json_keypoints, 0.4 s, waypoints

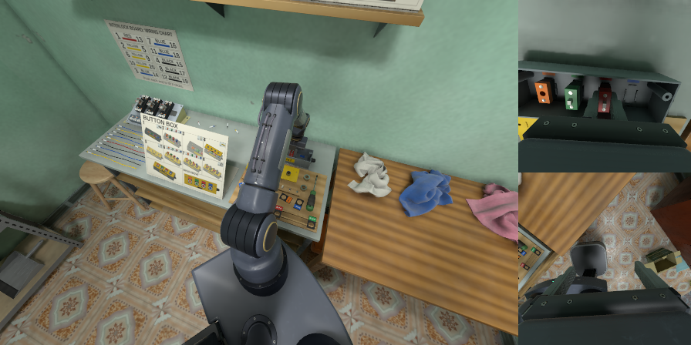R 375 -240 1176, 0 0 -100, 0 -100 0, 110. L 471 522 815, -1 0 -100, 64 -77 0, 19. Base. Head 60 55. Camera 8 63 1558, 29 49 -82, 86 -50 0
{"right": {"points": [375.2, -240.2, 1296.0, 375.2, -175.2, 1176.0, 375.0, -305.2, 1176.0]}, "left": {"points": [472.3, 522.5, 934.8, 483.8, 507.2, 814.8, 458.8, 537.1, 814.9]}, "base": [0.0, 0.0, 0.000], "head": [1.043, 0.964]}

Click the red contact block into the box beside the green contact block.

{"right": {"points": [375.5, -239.8, 1296.0, 375.4, -174.9, 1176.0, 375.2, -304.9, 1176.0]}, "left": {"points": [471.5, 522.1, 930.9, 477.6, 514.1, 810.9, 464.8, 529.5, 810.9]}, "base": [-0.1, 0.0, 0.000]}
